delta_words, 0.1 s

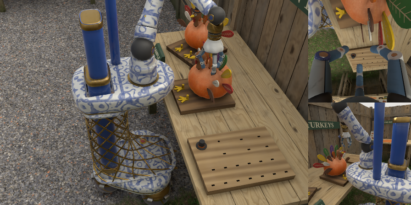R 272 923 1242, 2 99 -12, 89 -8 -46, 60, tips 0 -38 147, 33 19 147, -33 19 147. Base. Camera 1230, 0 68 73, 100 0 0

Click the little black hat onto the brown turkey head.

R left 7 down 22 near 40 tipaway 1 cw 9 tipright 1t500500500i499500500m499501500
